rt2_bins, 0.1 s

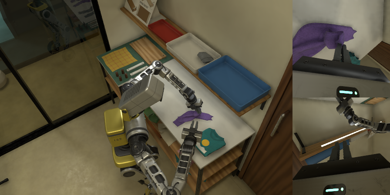R 399 -85 1093, 47 86 -17, -88 48 0, 12. L 528 170 832, 37 -24 -90, 75 -49 44, 4. Base. Camera 88 -870 2331, 4 65 -76, 98 -18 -11

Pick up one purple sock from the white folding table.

0 128 128 128 128 128 128 227 128 128 128 128 128 128 243 128 128 128
